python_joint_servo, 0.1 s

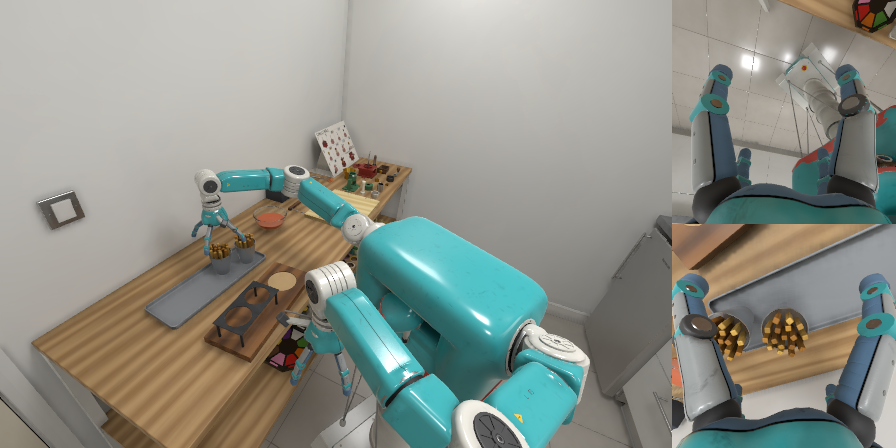R joints 46 99 -37 80 -80 98 -141, 388 -619 1019, -1 1 -100, 75 -66 -2, 126, tips 0 -89 113, 89 0 113, 0 88 113, -89 0 113. L joints 106 29 -66 99 -72 97 4, 355 -6 1067, 0 0 -100, 0 -100 0, 126, tips 0 73 123, 73 0 123, 0 -73 123, -73 0 123. Torso joints 406. Base. Camera 582 296 1638, -52 -67 -53, -81 58 6
right.servo_j([0.802, 1.722, -0.637, 1.398, -1.391, 1.714, -2.460])
right.gripper.move(0.126)
right.move_thumb(0.000, -0.089, 0.113)
right.move_index(0.089, 0.000, 0.113)
right.move_middle(0.000, 0.088, 0.113)
right.move_ring(-0.089, 0.000, 0.113)
left.servo_j([1.847, 0.499, -1.146, 1.720, -1.264, 1.687, 0.076])
left.gripper.move(0.126)
left.move_thumb(0.000, 0.073, 0.123)
left.move_index(0.073, 0.000, 0.123)
left.move_middle(0.000, -0.073, 0.123)
left.move_ring(-0.073, 0.000, 0.123)
torso.move(0.406)
base.move(0.000, 0.000, 0.000)

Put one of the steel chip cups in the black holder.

right.servo_j([0.809, 1.715, -0.641, 1.336, -1.411, 1.721, -2.482])
right.move_middle(0.000, 0.089, 0.113)
